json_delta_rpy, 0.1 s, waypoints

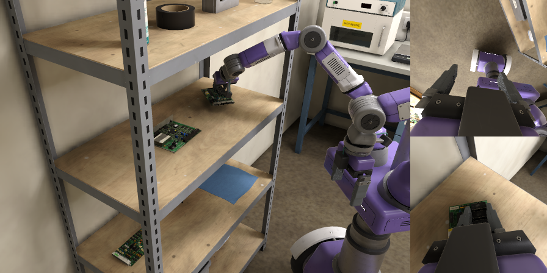R 490 -572 996, 8 -70 -71, -99 -11 0, 35. L 320 220 1047, 0 0 -100, 0 -100 0, 94. Camera 834 903 1687, -16 -83 -53, -98 18 1

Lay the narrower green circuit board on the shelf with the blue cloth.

{"right": {"position": {"x": -17.0, "y": 74.2, "z": 20.0}, "rotation": {"roll": 0.3, "pitch": 0.1, "yaw": -0.2}, "grip": 0.00}, "left": {"position": {"x": -0.6, "y": 0.5, "z": 0.0}}}
